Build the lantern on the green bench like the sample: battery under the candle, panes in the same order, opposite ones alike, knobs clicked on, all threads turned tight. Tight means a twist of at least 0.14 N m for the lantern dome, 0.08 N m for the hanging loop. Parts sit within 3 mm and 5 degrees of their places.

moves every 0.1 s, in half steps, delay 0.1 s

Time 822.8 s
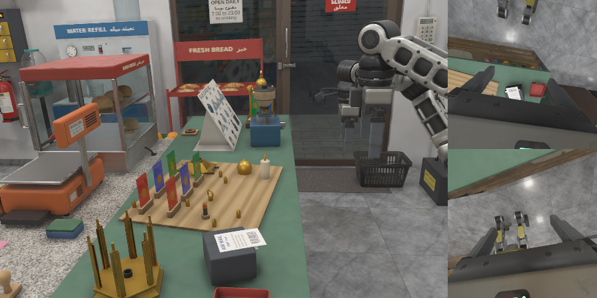C520 R588598519500600500521500598110e651560550 L572568434500600500479500402110e616548389

hold
R500496500 L500496500
R500488500e500488500 L500488500e500488500
R500478500e500476500 L500478500e501476499
R500468500e500466500 L500468500e500466497
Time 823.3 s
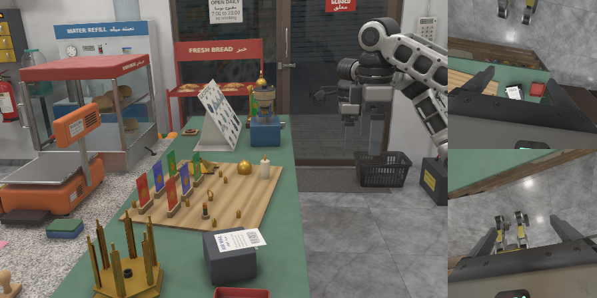C520 R588596519500600500521500598110e651559550 L572567434500600500479500402110e616547389

R500460500e500460500 L500458500e500462500
R500450500e499456499 L500450500e500458506
R500448500e499456499 L500448500e507454510
R500454500e499458499 L500456500e504456504
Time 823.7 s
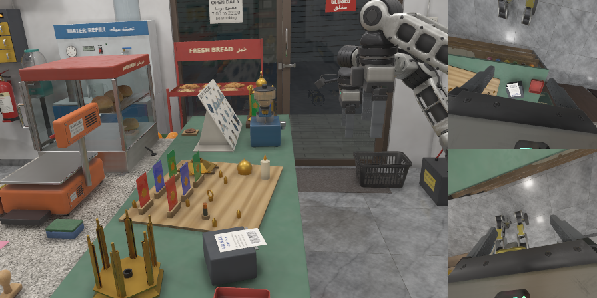C520 R588586519500600500521500598110e651551550 L572557434500600500479500402110e616539389

R500460500e500460500 L500460500e501458501
R500460500e500460500 L500460500e501460501
R500462500e500460500 L500460500e499460499
R500460500e500460500 L500460500e500460500
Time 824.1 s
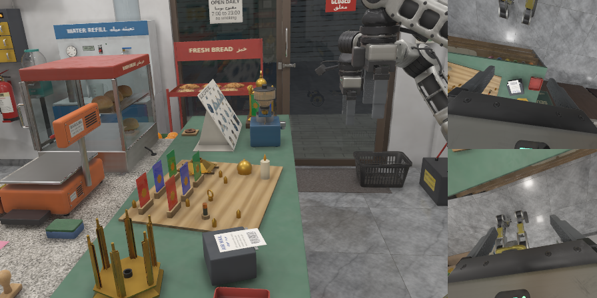C520 R588578519500600500521500598110e651542549 L572549434500600500479500402110e616530390

R500462500e500460500 L500462500e497460497
R500460500e500458500 L500460500e499460499
R500458500e500458500 L500458500e501458501
R500458500e500458500 L500458500e501458501
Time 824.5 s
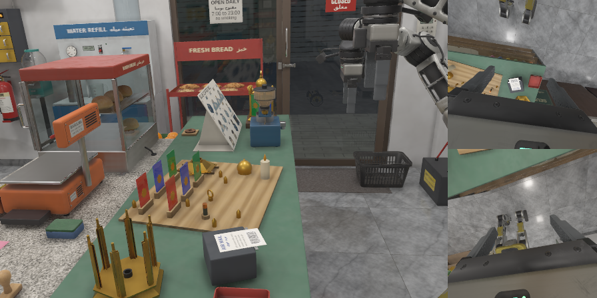C520 R588569519500600500521500598110e651533549 L572540434500600500479500402110e616521390

R500460500e500460500 L500460500e499460499
R500458500e500460500 L500460500e501458501
R500460500e500460500 L500460500e499460499
R500460500e500460500 L501460501e499460499
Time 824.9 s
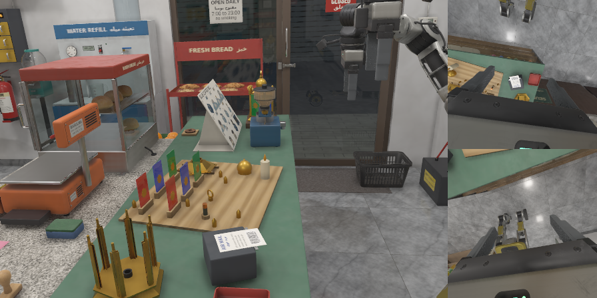C520 R588559519500600500521500598110e651524549 L572530434500600500479500402110e616512390

R500462500e500460500 L500462500e499460499
R500462500e500460500 L500462500e497460497
R500466500e500460503 L500466500e496462493
R500476500e501466504 L499476499e498466491
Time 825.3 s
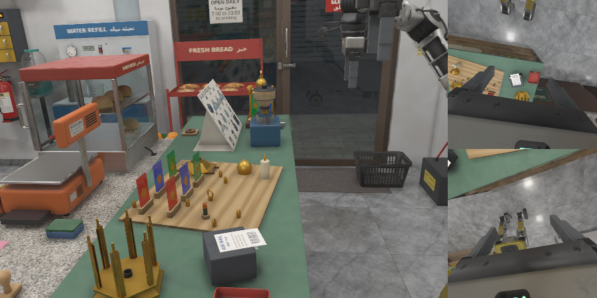C520 R588551519500600500521500598110e651515549 L572522434500600500479500402110e616503390

R500488500e500482503 L499486499e500480494
hold
hold
L493492507507500507500
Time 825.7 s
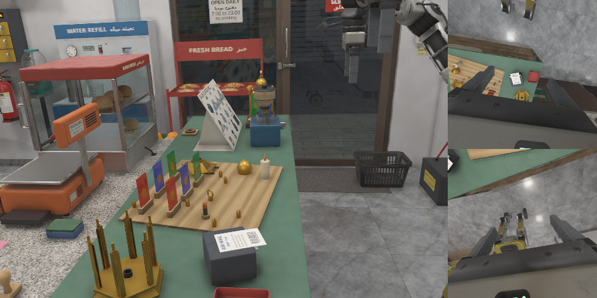C520 R588548519500600500521500598110e651511550 L572519434500600500480500402110e616498388

L484488512514500515500e492506480
L475492514520500522500e486512461
L468500516524500527500e492512450
L467502520526500528500e498512450
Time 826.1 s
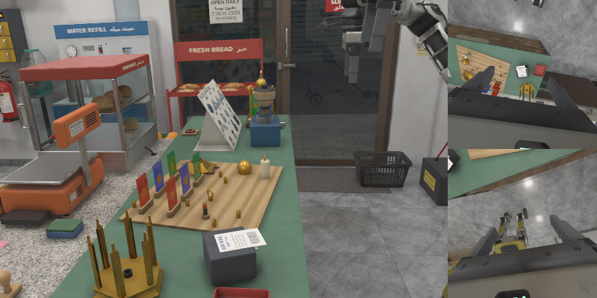C520 R588548519500600500521500598110e651511550 L568517437487599511479509403110e614500384

L468500521526500528500e494516449
L469500520526500528500e490520447
L470500517526500525500e487524450
L483500511518500516500e491518470
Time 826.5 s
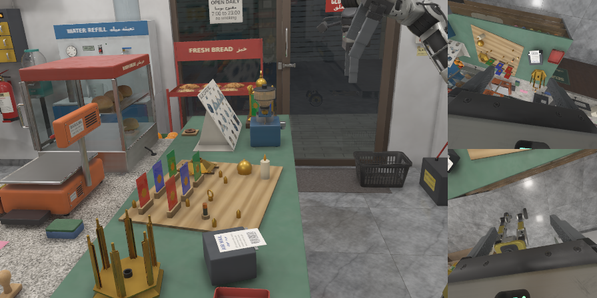C520 R588548519500600500521500598110e651511550 L561518441470591527476521405110e613503373

hold
hold
L500498500
B501500499
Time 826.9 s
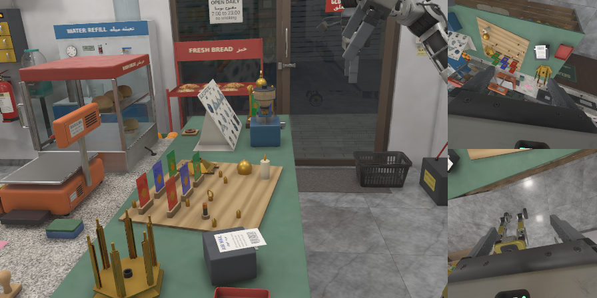C520 R588548519500600500521500598110e651511550 L559518442463586534475526407110e612505369

B507500493
B519500481
R497502503 L496502504 B534499468
B546498456
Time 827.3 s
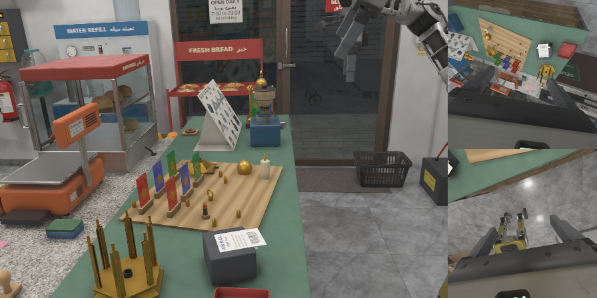C520 R586548523499600500524500597110e650511551 L555517447464586536471526408110e607505372

B554497448
B559497443
R503500503 B561497441
L500500503500502500500 B559497443
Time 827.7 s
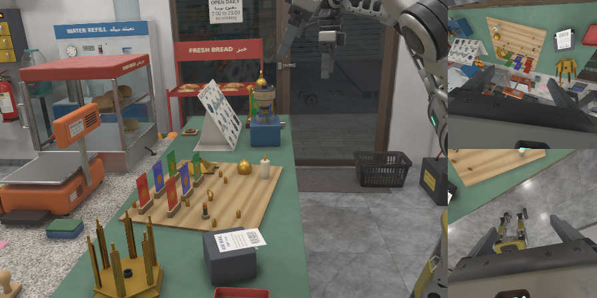C520 R576548543500600500540500592110e645511560 L532518473471586541457526414110e575505389

B553497448
B544498457
R503498497 B533499467
L503498494 B520500480
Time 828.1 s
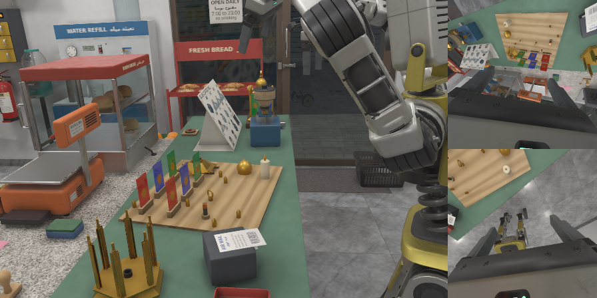C520 R570548563500600499553501585110e641511569 L516518501478587545444526421110e544505412

B507500491
R502498496 B499500487
B498500471
B500500454
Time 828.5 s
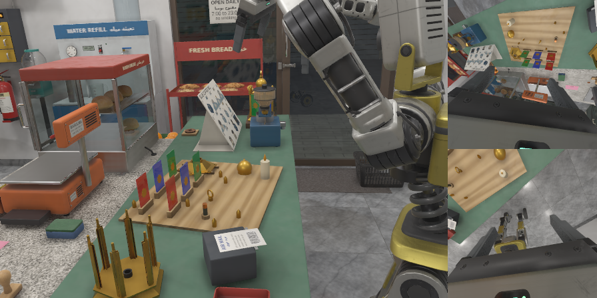C520 R573548566500600500557500582110e641511571 L516518506480586546440526424110e537505418

R501502504 B501500442
L500500503 B501500437
R503498500 L503498500 B500500440
B500500449
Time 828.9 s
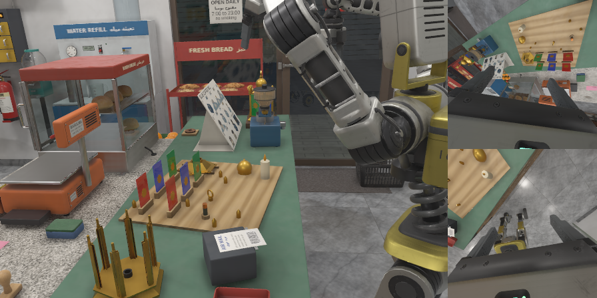C520 R591548574500600500570500571110e658511567 L525518525488587549428526436110e530505433

B500500464
R496500498 B500500482
L497500497
hold
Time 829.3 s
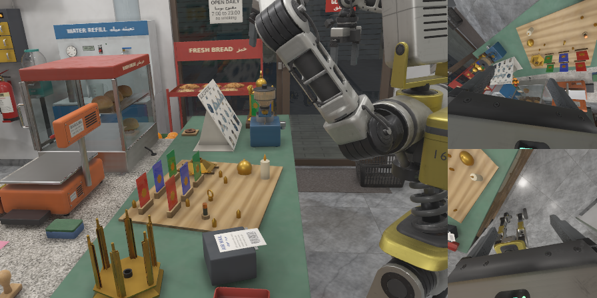C520 R601548576499600500576501564110e669511562 L531518534492587550422526443110e527505444

L497500497
hold
hold
hold
L473528471498476486460e477518475
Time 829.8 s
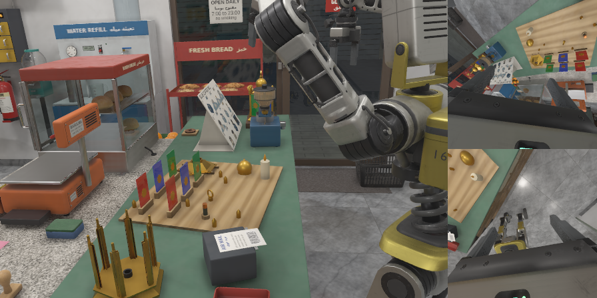C520 R600548576500600500576500565110e669511562 L530518533492586550422526443110e527506443

L447556442494452473460e457536450
L435566429493442469460e456542443
L438564429493442469461e457548444
L442564431493440469500e463550445
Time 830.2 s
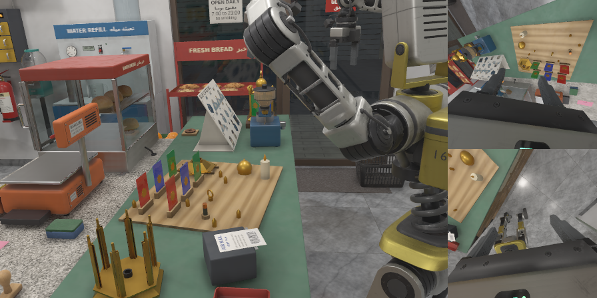C520 R600548576500600500576500565110e669511562 L521527523493589545447534423066e520512435

L439566431493440471500e467552449
L436564431491440473500e470556452
L436564431490440474500
L439564431491438476500
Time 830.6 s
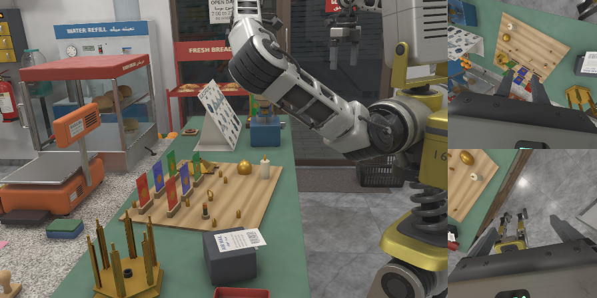C520 R600548576500600500576500565110e669511562 L508541508494593537494537407036e512523423

L441564432491438478500
L439564431491438478500
L438564429492438480500
L438566429491436481500
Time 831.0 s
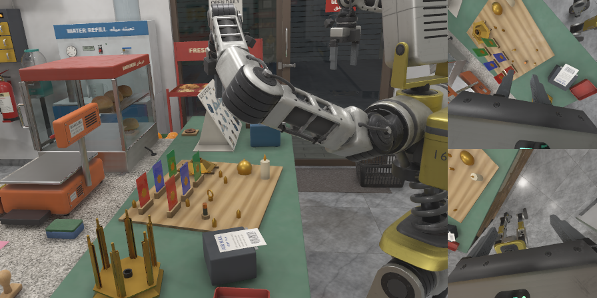C520 R600548576500600500576500565110e669511562 L496554495495595530537529412036e509535413

L439564431489436483500e493556471
L438564432489436485500e494556476
L438564432489436485500
L439564431491436487500
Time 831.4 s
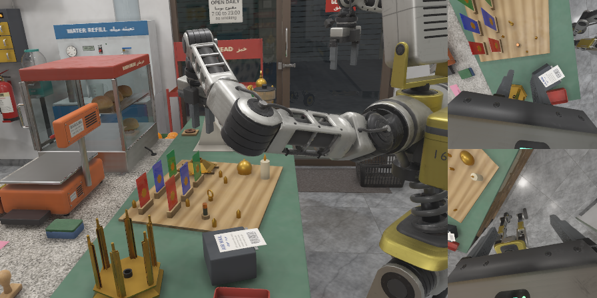C520 R600548576500600500576500565110e669511562 L481570477497598521581515444036e508547406

L439564431491436490500
L439564431489436491500
L439562431489436491500
L439562431488434492500
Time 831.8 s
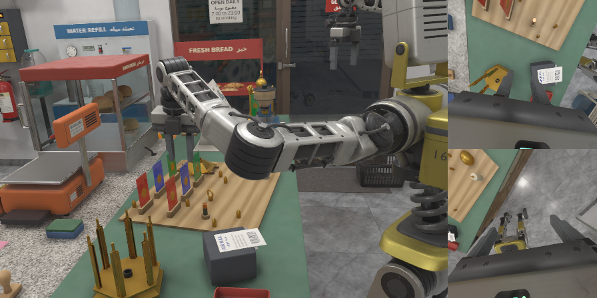C520 R600548576500600500576500565110e669511562 L467584462498599512599503488036e509556402

L439564431489434494500
L439564434489438497500
L445558440490444498500
L465544462494464500500
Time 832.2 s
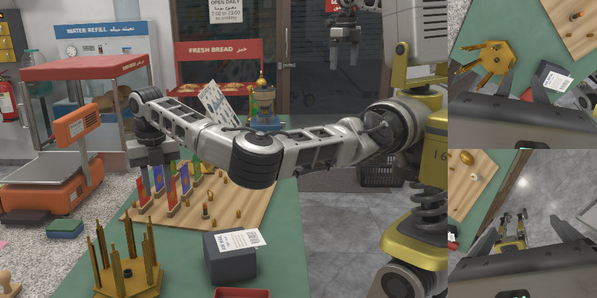C520 R600548576500600500576500565110e669511562 L456596449500600505595499532036e509559401

L485532484496484501500
L494516497
hold
hold
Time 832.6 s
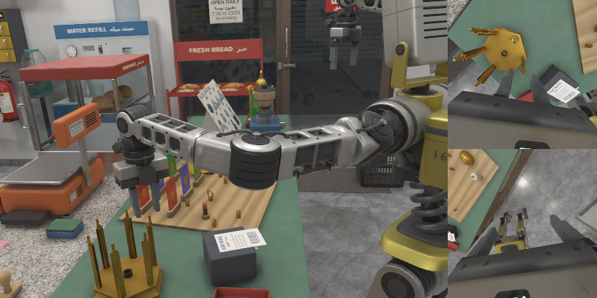C520 R600548576500600500576500565110e669511562 L449605441500600500585500553036e509560401

hold
hold
L501514501
L503530503
L503540503
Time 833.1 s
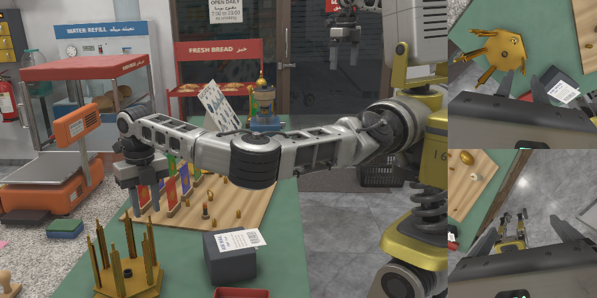C520 R600548576500600500576500565110e669511562 L449606442500600500585500552036e509560401

L500544503
L500546500
L500544500
L500540500
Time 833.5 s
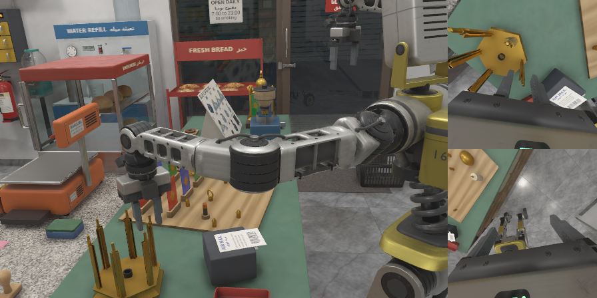C520 R600548576500600500576500565110e669511562 L450616442500600500585500552036e509562401

L500532500
L500518500
hold
hold
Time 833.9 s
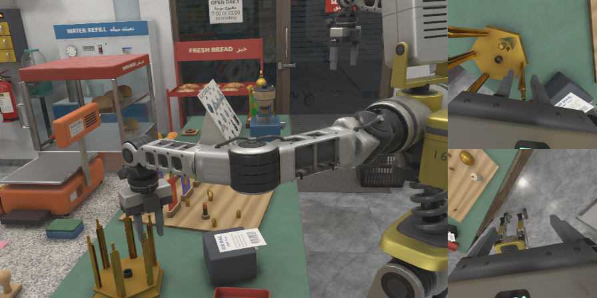C520 R600548576500600500576500565110e669511562 L450623442500600500585500552036e509562401

L500500500500500500464
hold
hold
hold
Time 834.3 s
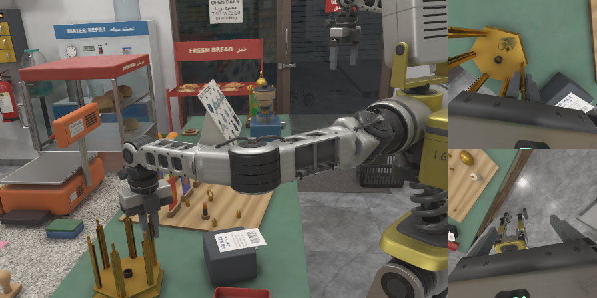C520 R600548576500600500576500565110e669511562 L450623442500600500585500552011e509562401

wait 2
L500488500
L501478501
L508472517
L514476536
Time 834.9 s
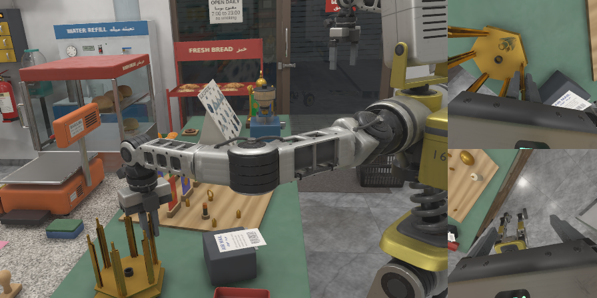C520 R600548576500600500576500565110e669511562 L450621442502600500585498553012e509562401

L522478550
L529486558498500504500
L531492561
L531494561498500504500
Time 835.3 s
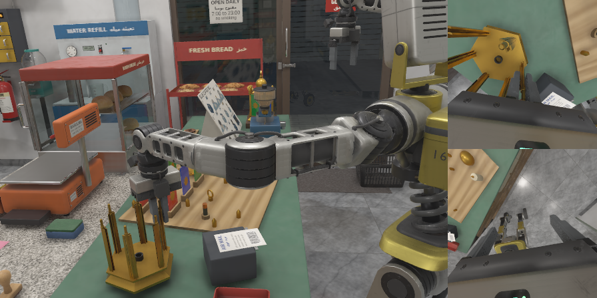C520 R600548576500600500576500565110e669511562 L456618453501600500585499553012e507561403

L530494562
L531494561
L531494561
L530494557
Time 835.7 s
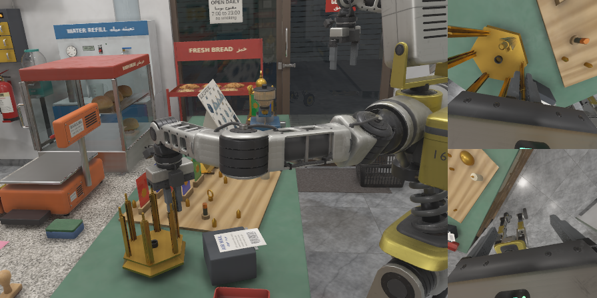C520 R600548576500600500576500565110e669511562 L462618467501600500585499553012e505558408

L520500539
L511504517
L503500506
hold
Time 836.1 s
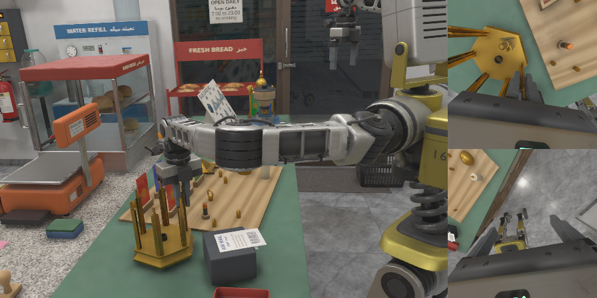C520 R600548576500600500576500565110e669511562 L466620474501600501585499553012e503557412

hold
L499494499
hold
L499494499497500506500
L500494500
hold
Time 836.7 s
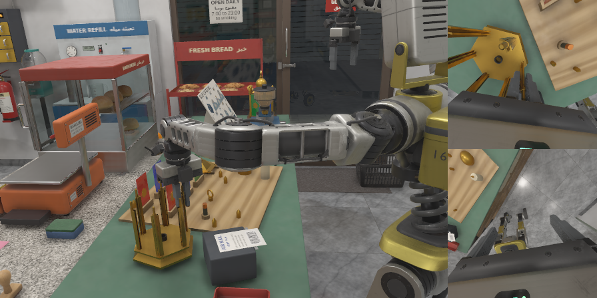C520 R600548576500600500576500565110e669511562 L466620474500600500585500553012e503557413

hold
L500498500
L500504500
L500506500497500503500
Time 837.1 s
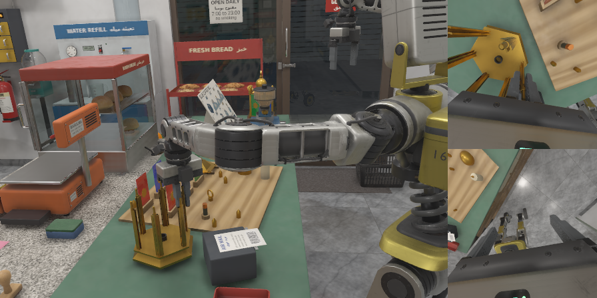C520 R600548576500600500576500565110e669511562 L466620474500600500585500553012e503557413

L500504500
L500504500
L500504500
L500500500497498503500
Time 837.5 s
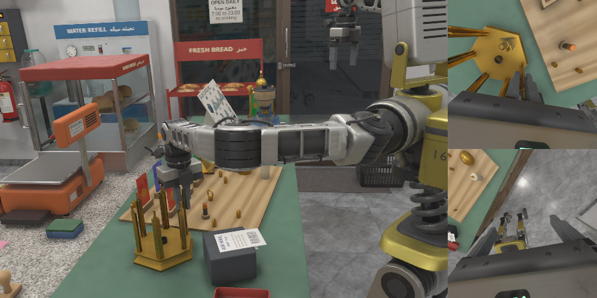C520 R600548576500600500576500565110e669511562 L466622474500600500585500553012e503557413

hold
hold
L500494500
hold
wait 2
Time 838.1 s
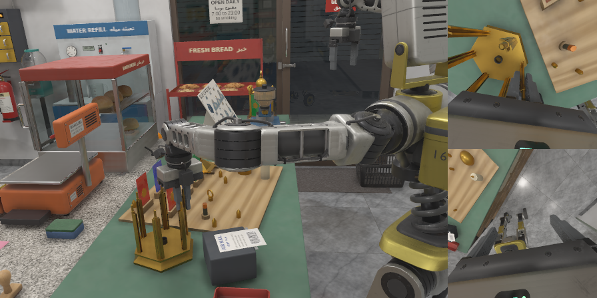C520 R600548576500600500576500565110e669511562 L466623474500600500585500553012e503557413

L500500500500500500513
hold
hold
hold
hold
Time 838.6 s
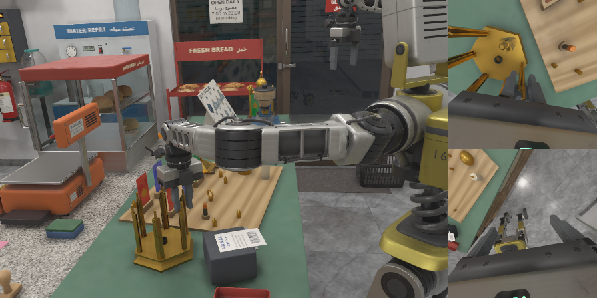C520 R600548576500600500576500565110e669511562 L466622475500600500585500553025e503557413

L501492499
L501478499
L500452500
L500426500
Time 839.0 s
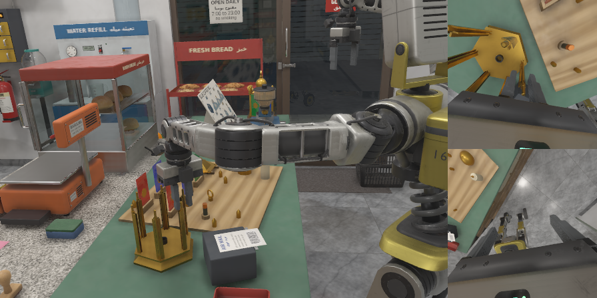C520 R600548576500600500576500565110e669511562 L466619474500600499585500553025e503557413

L508424514500504500500
L515438535500508500509
L523478558499512499500
L529522573499514499500
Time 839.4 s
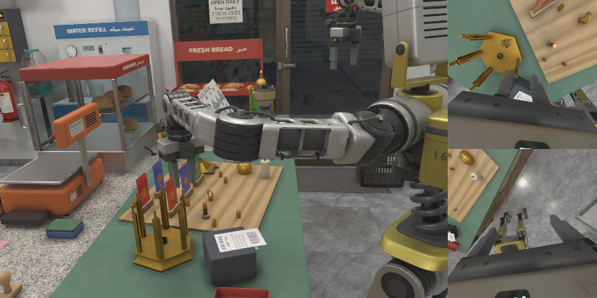C520 R600548576500600500576500565110e669511562 L468605479500600500587500550034e503553415

L532552576500514500500e486490556
L531564572501514501500e488496557
L530568568503512500500e489504556
L527568562501512499500
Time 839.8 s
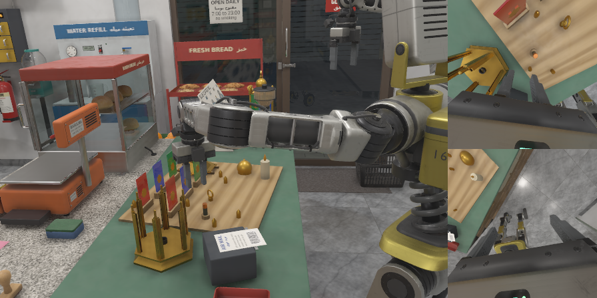C520 R600548576500600500576500565110e669511562 L475616496500600499592501540034e500551427

L518554543500508500500
L508536520501504501500
L501516504
L501506499
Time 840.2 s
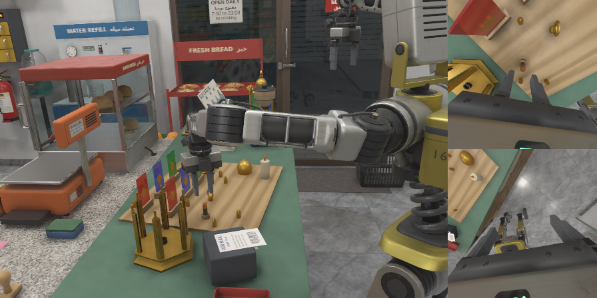C520 R600548576500600500576500565110e669511562 L478626503500600500593500536034e498553436

hold
hold
hold
L500512503
L500524503
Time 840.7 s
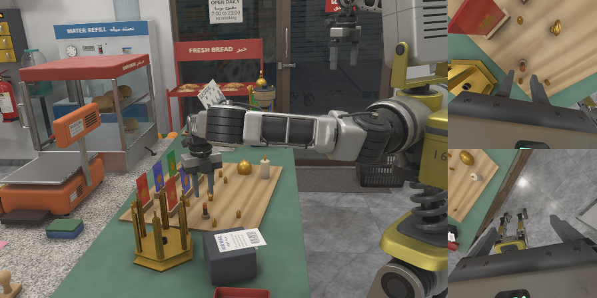C520 R600548576500600500576500565110e669511562 L478627503500600500593500536034e498554436

L500536503
L500540500
L500538500
L500530500
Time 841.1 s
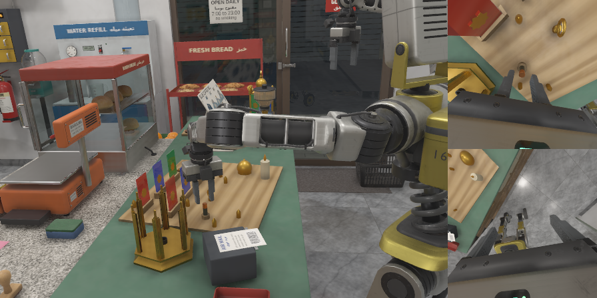C520 R600548576500600500576500565110e669511562 L478634504500600500593500536034e497556438

L500516500
hold
hold
L500500500500500500466
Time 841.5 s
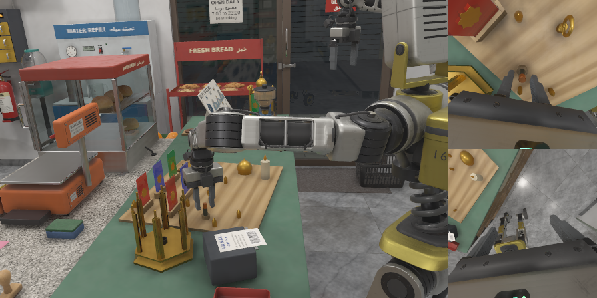C520 R600548576500600500576500565110e669511562 L478638504500600500593500536034e497558439

hold
hold
hold
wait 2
L500486500
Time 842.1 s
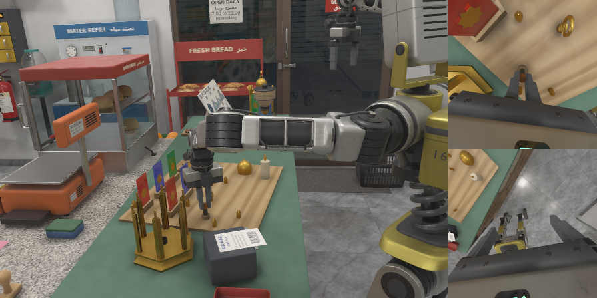C520 R600548576500600500576500565110e669511562 L478638504500600500593500536013e497558439

L499468499
L491448487500494500500
L479434471500488500500
L468424453499482499500
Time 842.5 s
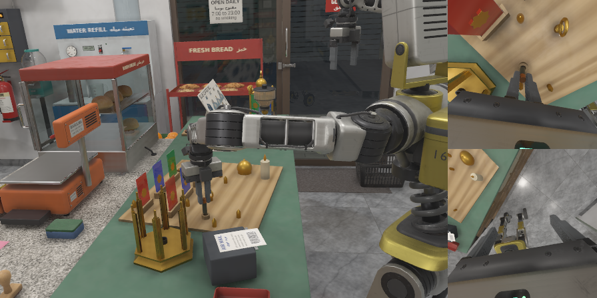C520 R600548576500600500576500565110e669511562 L477631503499600500593500537013e498556436

L461422443499478499500e509480454
L457422439500476500500e510480455
L457422439500476500500e512484457
L456426437500476500500
